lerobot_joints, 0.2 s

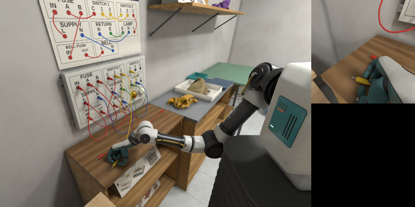R joints 21 3 85 17 -57 26, 602 -184 800, 19 50 -84, 95 -31 3, 10, tips 18 30 106, 18 65 108, 7 44 74, -10 40 66, -21 39 60. Torso joints 339. Base. Camera 405 329 1404, 1 -88 -47, -100 -1 0
{"j1.pos": 20.9, "j2.pos": 2.7, "j3.pos": 85.5, "j4.pos": 17.5, "j5.pos": -56.8, "j6.pos": 25.8, "grip.pos": 10, "thumb_x.pos": 17.7, "thumb_y.pos": 29.6, "thumb_z.pos": 106.1, "index_x.pos": 17.8, "index_y.pos": 64.8, "index_z.pos": 108.2, "middle_x.pos": 6.6, "middle_y.pos": 43.9, "middle_z.pos": 74.3, "ring_x.pos": -10.1, "ring_y.pos": 40.4, "ring_z.pos": 66.3, "little_x.pos": -21.0, "little_y.pos": 39.2, "little_z.pos": 59.6, "t1.pos": 338.6, "forward.pos": 0.0, "left.pos": 0.0, "turn_left.pos": 0.0}

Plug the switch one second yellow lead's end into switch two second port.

{"j1.pos": 20.9, "j2.pos": 2.6, "j3.pos": 85.0, "j4.pos": 17.4, "j5.pos": -56.3, "j6.pos": 25.7, "grip.pos": 11, "thumb_x.pos": 17.7, "thumb_y.pos": 29.5, "thumb_z.pos": 106.0, "index_x.pos": 17.5, "index_y.pos": 64.2, "index_z.pos": 108.1, "middle_x.pos": 6.6, "middle_y.pos": 43.9, "middle_z.pos": 74.5, "ring_x.pos": -10.2, "ring_y.pos": 40.4, "ring_z.pos": 65.9, "little_x.pos": -20.7, "little_y.pos": 39.2, "little_z.pos": 59.7, "t1.pos": 338.6, "forward.pos": 0.0, "left.pos": -0.1, "turn_left.pos": 0.0}
